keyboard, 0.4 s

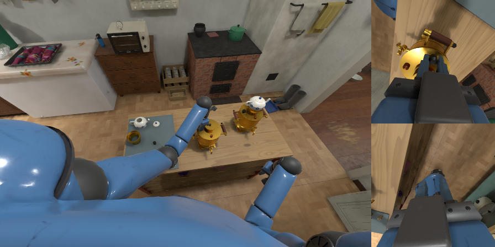R 441 777 181, 5 100 6, 70 1 -72, 32. L 93 722 463, 0 100 0, -38 0 92, 23. Base. Head 14 56. Camera 947, 0 83 56, 100 0 0

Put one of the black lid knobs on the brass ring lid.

L> a1 f1 s2 e38 x23
